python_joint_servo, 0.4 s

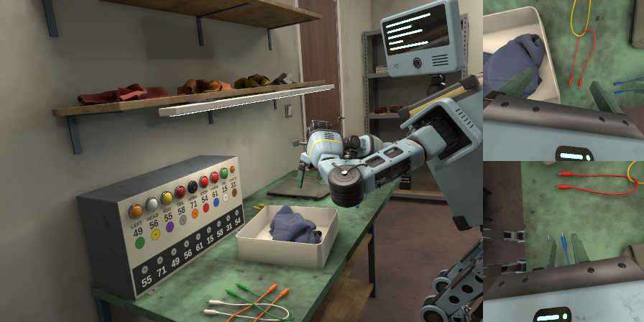R joints 80 19 -61 99 78 -80 -34, 452 44 92, -12 56 -82, 98 21 0, 30. L joints 79 56 -39 121 69 -104 41, 483 300 185, 30 -4 -95, -16 -99 0, 110. Torso joints 420. Base. Camera -182 1437 560, 65 -73 -20, -76 -64 -10
right.servo_j([1.397, 0.325, -1.057, 1.727, 1.360, -1.390, -0.601])
right.gripper.move(0.030)
left.servo_j([1.377, 0.978, -0.680, 2.115, 1.213, -1.809, 0.714])
left.gripper.move(0.110)
torso.move(0.420)
base.move(0.000, 0.000, 0.000)

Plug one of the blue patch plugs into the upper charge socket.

right.servo_j([1.366, 0.314, -1.076, 1.688, 1.346, -1.361, -0.665])
left.servo_j([1.377, 0.979, -0.680, 2.115, 1.213, -1.808, 0.714])
